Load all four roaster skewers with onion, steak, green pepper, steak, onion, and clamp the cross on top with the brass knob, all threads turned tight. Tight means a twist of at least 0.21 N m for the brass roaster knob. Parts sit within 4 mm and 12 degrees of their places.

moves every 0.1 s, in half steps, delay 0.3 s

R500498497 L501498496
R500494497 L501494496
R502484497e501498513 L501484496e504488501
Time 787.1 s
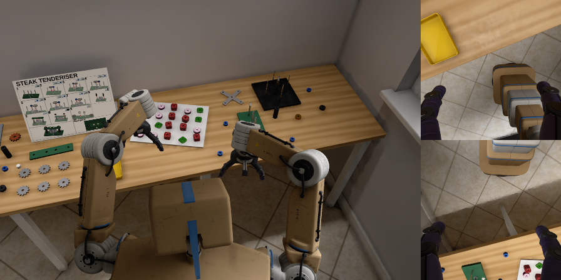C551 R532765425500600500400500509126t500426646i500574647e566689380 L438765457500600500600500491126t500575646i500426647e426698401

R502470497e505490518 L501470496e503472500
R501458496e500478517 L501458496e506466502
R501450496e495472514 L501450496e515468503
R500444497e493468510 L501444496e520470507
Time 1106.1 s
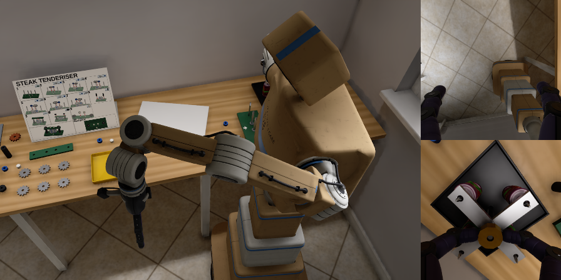C551 R594805605500600500452500412026t500477630i500521630e572741551 L458713357500600500492500600126t500575646i500426647e513650358

Rt500499500i500501500
Rt500497500i500503500
Rt500496500i500504500
hold
Rt500499500
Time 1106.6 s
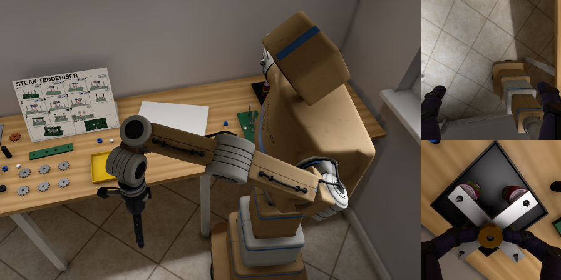C551 R594805605500600500452500412030t500476630i500522631e572741552 L458713357500600500492500600126t500575646i500426647e513650358

hold
Ri500501500
hold
R501498498502496501500
R501498498502460501500e506514485
R501498498500414500500
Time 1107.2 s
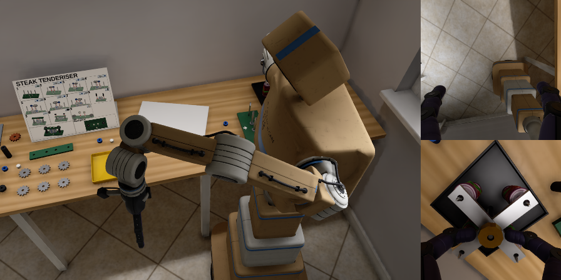C551 R594805605500600500453500412036t500473630i500526631e572741552 L458712357500600500492500600126t500575646i500426647e513650358

R502498497500390500500
R504496498502386501500
R504496498502384501500
R502498497502386501500
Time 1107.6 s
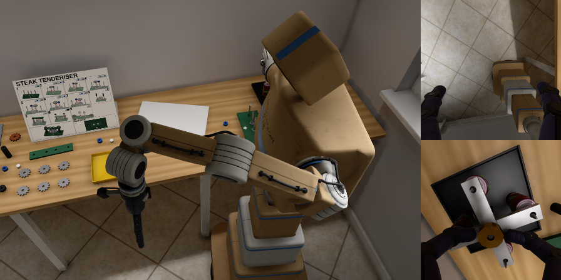C551 R594805605500600499493499400036t500473630i500526631e573744549 L458712357500600500492500600126t500575646i500426647e513650358

R501498498500384503500
R501496498500382503500
R501498498502384501500
R502498497502386501500
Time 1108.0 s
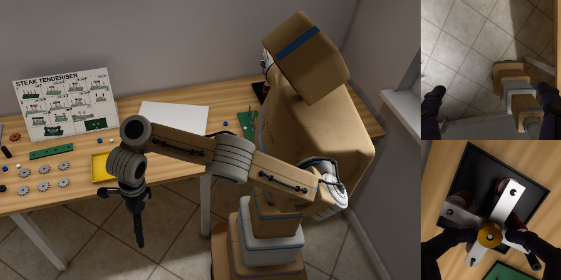C551 R594805605500600499579499439036t500473630i500526631e575748543 L458712357500600500492500600126t500575646i500426647e513650358

R501496498502386501500
R501498498500384503500
R503498500500384503500
R504496498502384501500
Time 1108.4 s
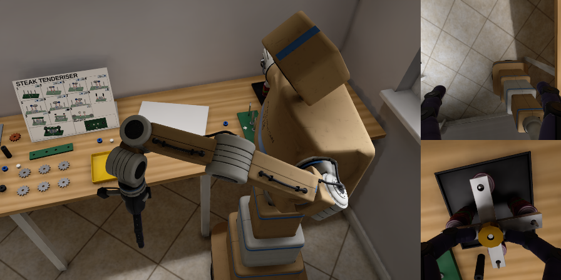C551 R594805605500600499597500523036t500473630i500526631e575750541 L458712357500600500492500600126t500575646i500426647e513650358

R504496498502386501500
R501498498500384500500
R501498498500384500500
R501498498499384502500
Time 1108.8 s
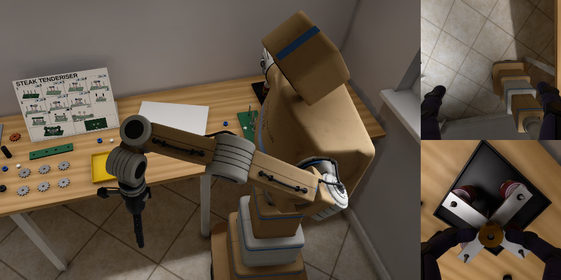C551 R594805605500600500544500590036t500473630i500526631e575751540 L458712357500600500492500600126t500575646i500426647e513650358

R501496498499386502500
R504496498499384502500e510486514
R504496498499384502500
R501496498502384501500
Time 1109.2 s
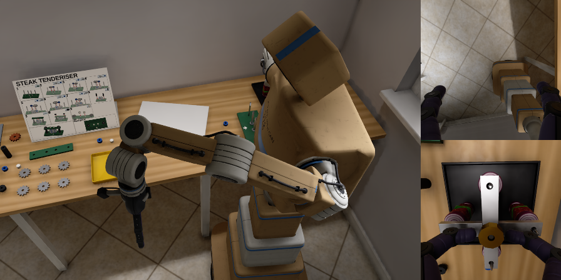C551 R594805605501600500459501591036t500473630i500526631e576750541 L458712357500600500492500600126t500575646i500426647e513650358

R501498498502384501500
R501496498499382502500e524476522
R503496500499386502500
R504496498499384502500
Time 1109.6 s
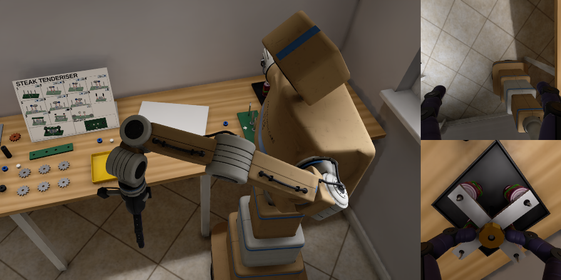C551 R594805605501600501403500526036t500473630i500526631e578747544 L458713357500600500492500600126t500575646i500426647e513650357

R502496497499384502500e521482512
R501496498500384503500e508492506
R501498498502386501500e505496503
R502496497500390500500t500504500i500496500e503498502
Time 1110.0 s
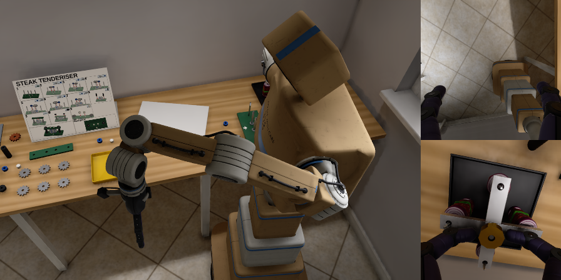C551 R594805605500600500419500442036t500473630i500526631e583742548 L458712357500600500492500600126t500575646i500426647e513650358

R502496497500424500500t500505500i500495500
R502496497500468500500i500495500e498500499
R502498497500494500500t500503501i500495500
R501498498t500497500i500499499
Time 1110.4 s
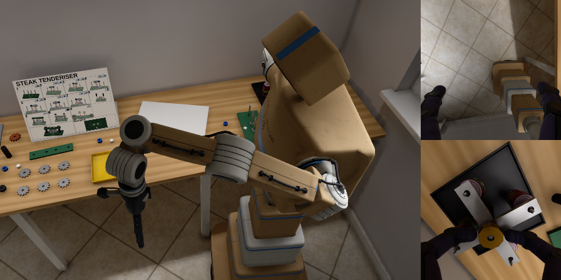C551 R594805605500600500480500402030t500476630i500523631e584741548 L458712357500600500493500600126t500575646i500426647e513650358

Rt500500499i500497498
Rt500503498i500493497
Rt500505498i500491496
hold
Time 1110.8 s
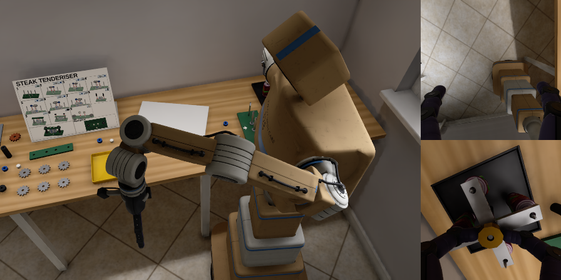C551 R594805605500600500483500402028t500476630i500521631e584741548 L458713357500600500492500600126t500575646i500426647e513650358

Rt500505498i500490496
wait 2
R501496498500504500500
R503496500500540500500
R503496500500586500500
R501496498500612500500
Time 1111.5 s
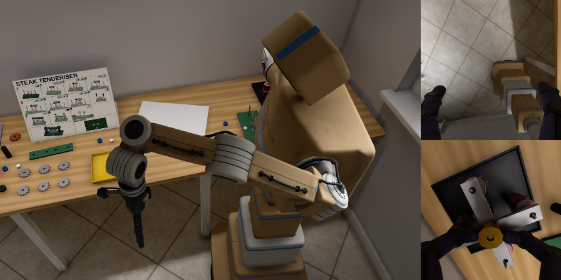C551 R594805605500600500482500402025t500479629i500520630e584741548 L458712357500600500492500600126t500575646i500426647e513650358

R501496498500620500500
R504496498501616498500
R504496498501618498500
R503496500500616500500
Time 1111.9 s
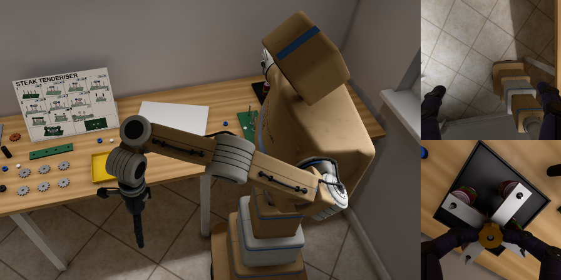C551 R594805605499600500420499440024t500479629i500520630e579746545 L457713357500600500493500600126t500575646i500426647e513650358

R503496500500618500500
R504496498500616500500
R504496498500616500500
R504496498498618499500
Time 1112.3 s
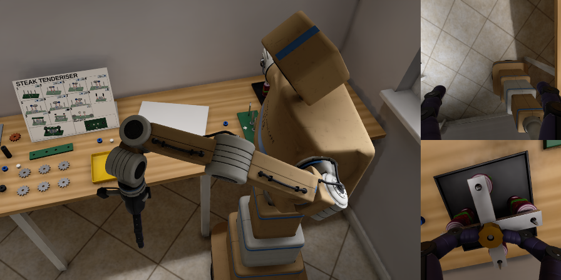C551 R594805605500600500403500525025t500479629i500520630e576749542 L457712357500600500492500600126t500575646i500426647e513649357

R504496498498618499500
R504496498501618498500
R502496497501616498500
R502498497500616500500
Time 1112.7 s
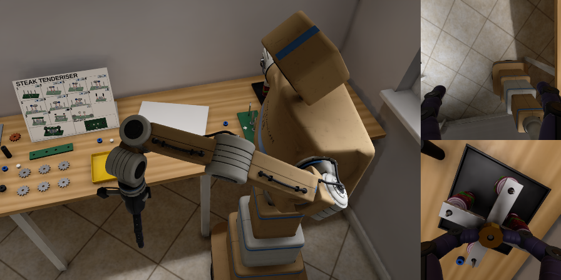C551 R594805605500600499458500591025t500479629i500520630e575750541 L457712357500600500492500600126t500575646i500426647e513649357

R504498498500616500500
R502496497498620499500
R502496497498618499500
R502498497500618500500
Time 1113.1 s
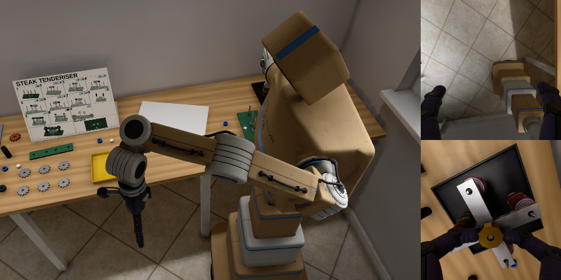C551 R594805605500600500544500590024t500479629i500520630e575750540 L458712357500600500493500600126t500575646i500426647e513649357

R502496497500618500500
R502496497500616500500
R502498497500614500500
R502496497498614499500
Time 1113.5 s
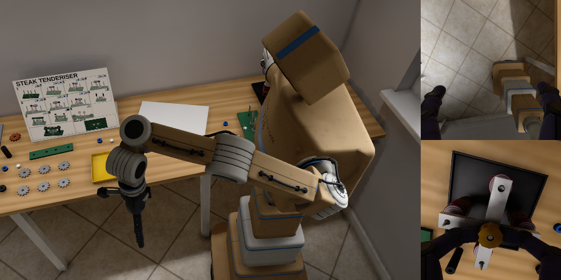C551 R594805605500600500594500533024t500478629i500520630e575749542 L458712357500600500493500600126t500575646i500426647e513650357

R501496498498618499500
R501496498498618499500
R501496498500616500500
R501496498498616499500e489484519
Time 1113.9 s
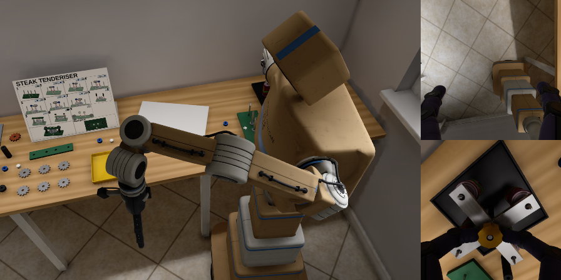C551 R594805605499600500579500439024t500478629i500519630e574745547 L458712357500600500492500600126t500575646i500426647e513650357

R501496498498616499500e493492510
R501496498498618499500e498498503
R501496498500614500500e497500500
R501496498500576500500
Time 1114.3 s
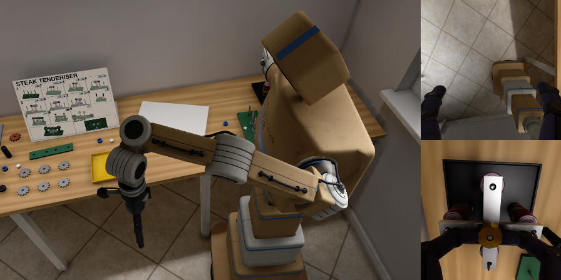C551 R594805605499600500514500401024t500478629i500519630e572742551 L458713357500600500492500600126t500575646i500426647e513650357

R501496498500532500500
hold
R503496500
hold
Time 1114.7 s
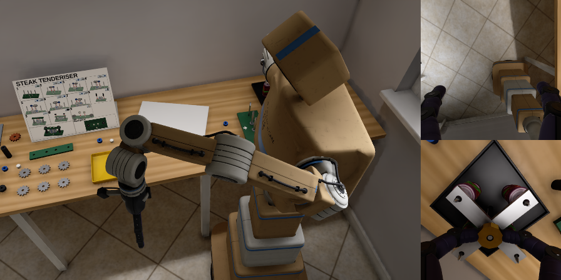C551 R594805605500600500448500414024t500478629i500519630e572741552 L458712357500600500492500600126t500575646i500426647e513650357

Rt500504499i500492497
Rt500502500i500496499
Rt500499500i500501500
Rt500497500i500502500
Rt500495500i500504499
hold
Rt500498500
Ri500502500
